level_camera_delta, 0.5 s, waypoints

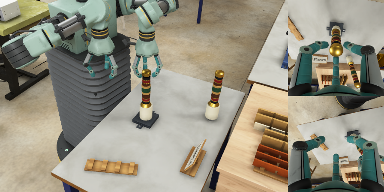R -150 599 933, 0 100 0, 94 0 34, 65, tips 0 -40 146, 35 20 147, -35 20 147. L 14 631 982, 0 100 0, -13 0 99, 46, tips 0 31 146, 27 -15 146, -27 -16 147. Base. Camera 888, 0 61 79, 100 -1 0

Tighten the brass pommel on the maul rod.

R500500500500500500501t500501500i500500500m500500500 L500500501500497500491t500496500i496502500m504502500
